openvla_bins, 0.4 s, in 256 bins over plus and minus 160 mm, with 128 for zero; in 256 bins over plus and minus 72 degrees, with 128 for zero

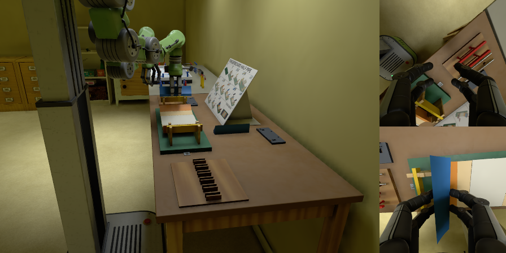R -72 -172 1348, -1 91 41, 11 40 -91, 22, tips 19 -18 146, 18 20 146, -18 20 146, -18 -18 146. L -213 -252 1507, 5 85 52, 52 -47 71, 41, tips 19 30 147, 18 -27 146, -18 -27 147, -18 27 147. Base. Camera 1259, 0 -93 -37

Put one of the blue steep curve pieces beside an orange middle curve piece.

127 136 134 128 126 127 15 128 128 128 128 128 128 128 128 128 128 128 128 128 128 128 128 128 128 67 128 125 128 128 124 128 128 124 128 128 132 128 128 128 128
